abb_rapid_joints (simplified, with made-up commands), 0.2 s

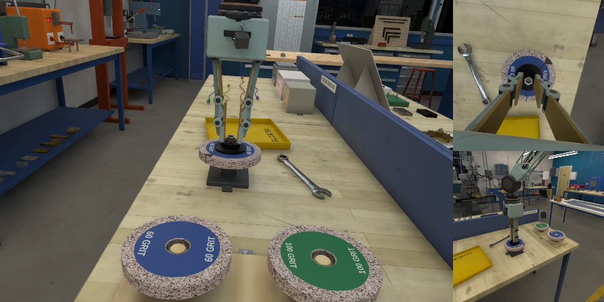R joints 51 42 94 0 44 -49, 549 -640 120, 0 0 -100, 4 100 0, 27. Torso joints 146. Base. Camera -151 -644 358, 92 2 -38, 4 -100 6
MoveAbsJ [51.0,41.9,94.5,0.0,43.7,-48.9], v10, fine, tool0;
g_MoveTo 27.4;
Set_torso [145.8];
Set_base [0.0,0.0,0.0];

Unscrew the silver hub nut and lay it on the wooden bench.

MoveAbsJ [51.0,41.8,94.5,0.0,43.8,-28.5], v10, fine, tool0;
g_MoveTo 27.9;
